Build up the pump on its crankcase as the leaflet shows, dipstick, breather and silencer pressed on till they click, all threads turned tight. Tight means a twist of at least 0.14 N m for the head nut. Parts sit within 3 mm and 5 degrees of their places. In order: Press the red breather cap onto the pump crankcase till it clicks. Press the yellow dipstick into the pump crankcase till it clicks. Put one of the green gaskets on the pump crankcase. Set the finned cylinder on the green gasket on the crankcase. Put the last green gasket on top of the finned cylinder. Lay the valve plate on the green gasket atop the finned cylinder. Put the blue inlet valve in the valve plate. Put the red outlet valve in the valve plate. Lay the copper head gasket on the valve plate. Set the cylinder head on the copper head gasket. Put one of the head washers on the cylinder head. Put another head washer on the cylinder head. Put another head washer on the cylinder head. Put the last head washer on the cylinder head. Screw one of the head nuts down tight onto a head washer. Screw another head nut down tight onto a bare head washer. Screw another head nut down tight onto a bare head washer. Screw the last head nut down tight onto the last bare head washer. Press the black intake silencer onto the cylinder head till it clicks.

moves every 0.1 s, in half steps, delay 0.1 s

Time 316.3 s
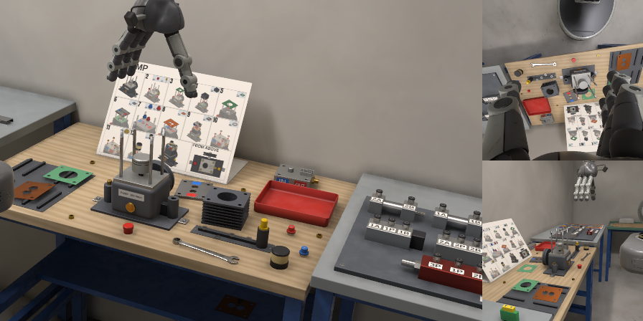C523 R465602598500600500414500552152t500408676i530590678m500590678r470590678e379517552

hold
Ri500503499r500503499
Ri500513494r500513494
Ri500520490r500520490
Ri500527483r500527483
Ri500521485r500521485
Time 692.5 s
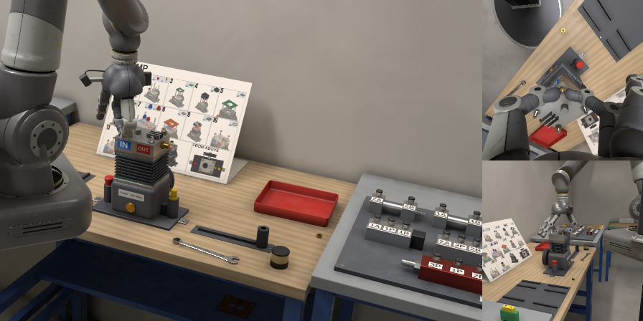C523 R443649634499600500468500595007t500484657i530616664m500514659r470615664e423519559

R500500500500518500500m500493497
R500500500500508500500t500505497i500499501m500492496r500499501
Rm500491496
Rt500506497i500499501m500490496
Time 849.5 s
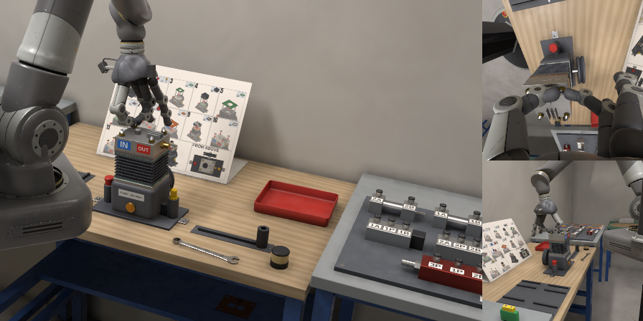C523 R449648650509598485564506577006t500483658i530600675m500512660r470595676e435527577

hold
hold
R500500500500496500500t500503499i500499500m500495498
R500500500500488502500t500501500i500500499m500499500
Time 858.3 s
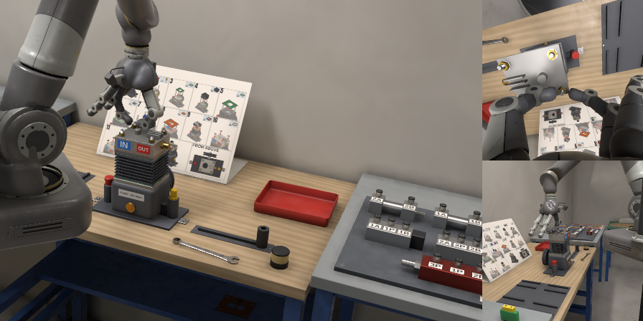C523 R449649650500600500419500558019t500478658i530622660m500520661r470625657e441525567

R500500500500454500500
R500500498500416500500i500504496
R500498498500400500500e529508491
R500498498500398500500
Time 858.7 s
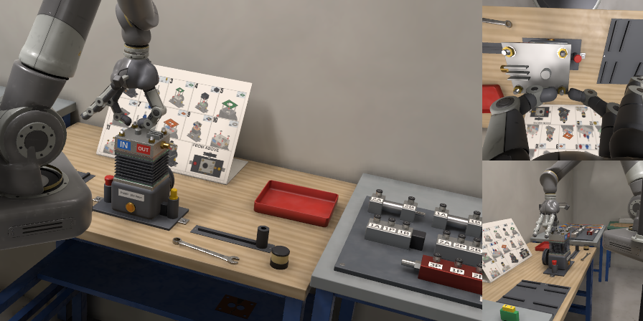C523 R449649649500600500402500518018t500478658i530622660m500520661r470625657e445526566

R500498500500396500500
R500500498498398500500
R500504500500430500500
R500510500500472500500
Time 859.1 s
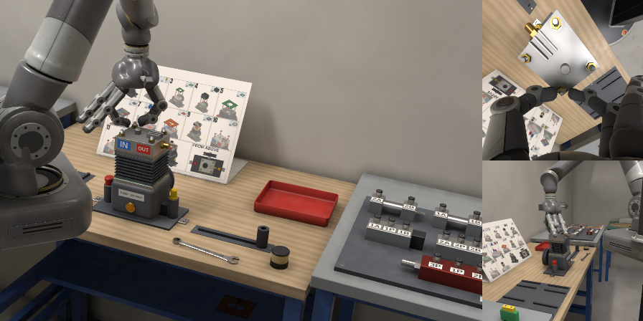C523 R449649649500600500416500446018t500478658i530622659m500520661r470625657e451528565

R500510500
hold
hold
Rt500505500i500503497m500495500
hold
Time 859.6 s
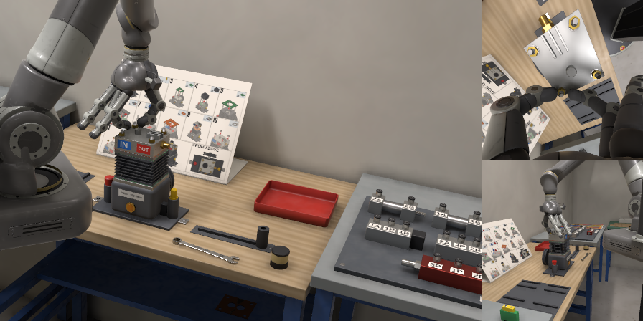C523 R448650649500600500420500441017t500479658i530622659m500519660r470625657e452528566

Rm500495500
Rt500498500i500503497m500495500
R500504498t500501499m500497499
Rt500510494i500501499m500484490r500497502
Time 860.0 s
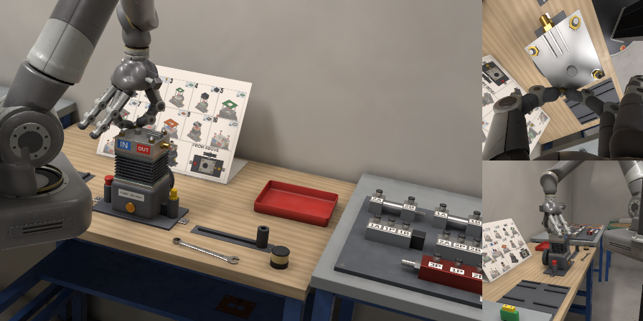C523 R448650649500600500420500441009t500481658i530621660m500514660r470625657e452528566

Rt500519489i500497502m500474481r500494505
Rt500521486i500494505m500468475r500493506
Ri500494505r500492506
Rt500522486i500495503m500466475r500492506
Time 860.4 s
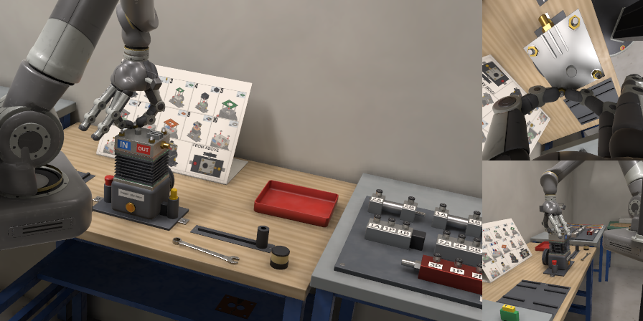C523 R448650649500600500419500441008t500483657i530614666m500514659r470618662e452528566

Ri500496503r500492506
Ri500496503m500466474r500492505
Rt500522485i500495503r500492505
Ri500498501r500494504
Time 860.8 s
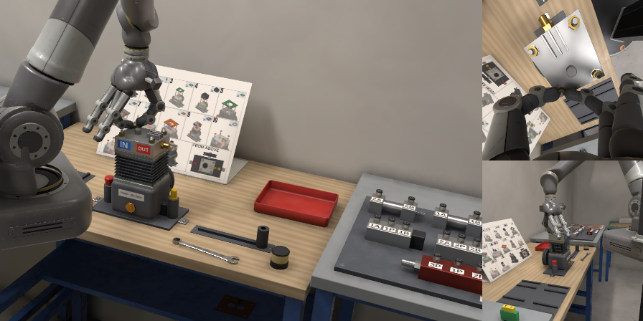C523 R449650649500600500419500441007t500483658i530609670m500514660r470608670e452528566

Rr500493504
Ri500497501r500495502
R500502498500508500500
R500500500500526500500i500495503r500497501
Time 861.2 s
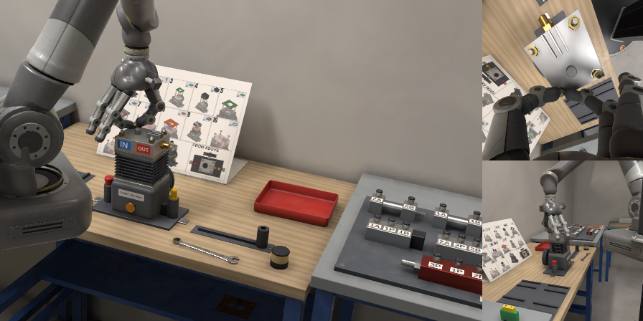C523 R449650649500600500419500441007t500483658i530605672m500514660r470600674e451528566

R500496500500540500500i500494503r500495502
R500494500500546500500
R500494500500540500500
R500494500502522500500i500496501m500465472
